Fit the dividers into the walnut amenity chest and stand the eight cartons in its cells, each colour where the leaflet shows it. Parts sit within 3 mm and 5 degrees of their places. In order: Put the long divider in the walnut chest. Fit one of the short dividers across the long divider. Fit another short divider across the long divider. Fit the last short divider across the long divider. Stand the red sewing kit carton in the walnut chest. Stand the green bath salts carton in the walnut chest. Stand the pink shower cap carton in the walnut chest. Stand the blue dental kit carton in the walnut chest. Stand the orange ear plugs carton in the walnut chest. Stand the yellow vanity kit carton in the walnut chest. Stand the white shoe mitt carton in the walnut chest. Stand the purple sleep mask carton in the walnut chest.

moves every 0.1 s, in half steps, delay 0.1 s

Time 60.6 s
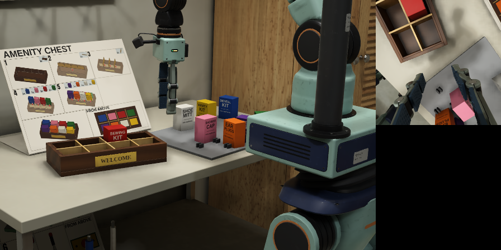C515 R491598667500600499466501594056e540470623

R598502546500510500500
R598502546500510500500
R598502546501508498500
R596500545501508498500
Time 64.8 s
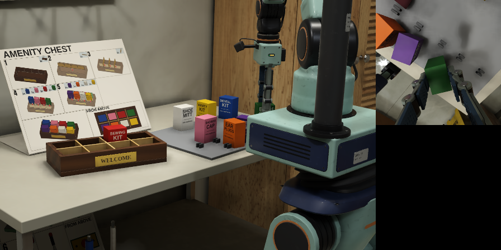C515 R559602699500600500489500599037e568471636

R451426476500494500500
R427456467498492499500
R414486461498490499500
R407500458500490500500
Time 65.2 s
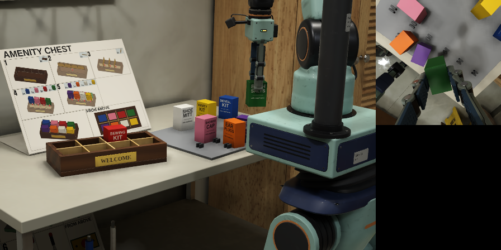C515 R549587694500600500485500599037e566465626

R407500458499490502500
R406502456499490502500
R407502457499488502500
R406502456500488500500
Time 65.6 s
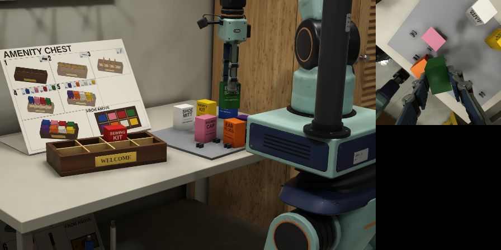C515 R529587685501600500477500597037e559464622

R406502456500490500500
R407502458499490502500
R407502458499490502500
R407500457499490502500
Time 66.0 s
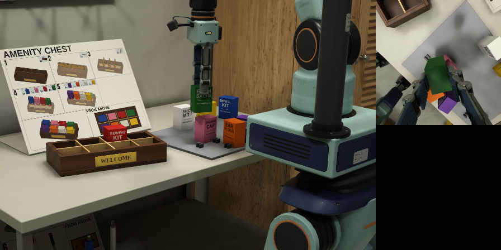C515 R509588676501600500469500595037e552465621

R407500457499488502500
R407502457500488500500
R407502457500490500500
R411502458499490502500
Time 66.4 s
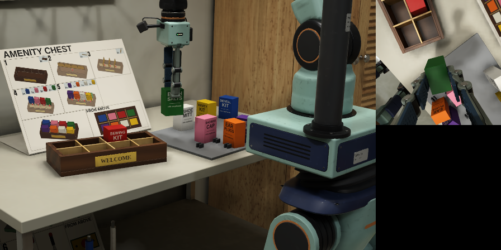C515 R489588666501600500462500592037e544467620

R418502463499490502500
R436500472499492502500
R456500480
R478500489
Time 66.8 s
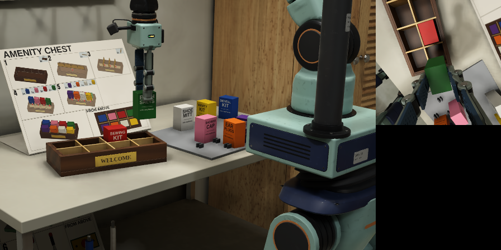C515 R473588659501600500456501590037e535471621

R495500496502498501500
hold
R500498500500500500500
hold
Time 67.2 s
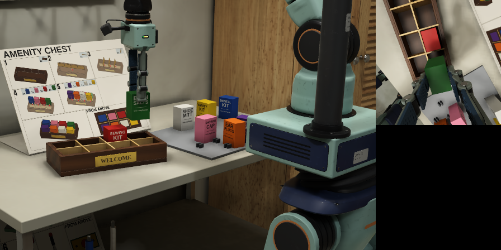C515 R469588657500600500454500589037e534472620

R499504502
R500524500
R500544500
R500558500
